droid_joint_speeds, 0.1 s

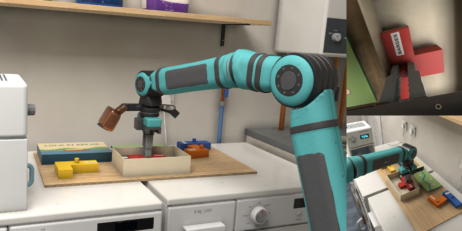R joints -3 14 88 0 77 -71, 801 39 53, 0 1 -100, -96 28 0, 13. Base. Camera -343 864 428, 77 -62 -17, -62 -78 6

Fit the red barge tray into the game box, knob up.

[0.00, 0.01, -0.01, -0.04, 0.00, 0.00, 0.75, 0.000, 0.000, 0.00]
